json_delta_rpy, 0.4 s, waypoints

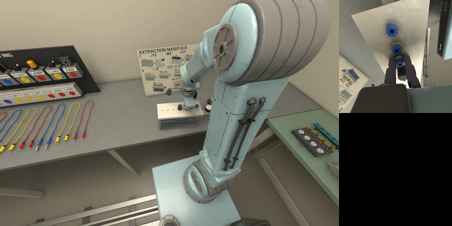R 398 -29 135, 0 0 -100, -99 15 0, 17. Base. Head -15 52. Camera 13 165 608, 60 -16 -79, -26 -97 0

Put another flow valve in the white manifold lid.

{"arm": {"position": {"x": 0.0, "y": 0.0, "z": 2.5}, "grip": 0.44}, "base": {"forward": 0.0, "left": 0.2, "turn_left": 0.0}}
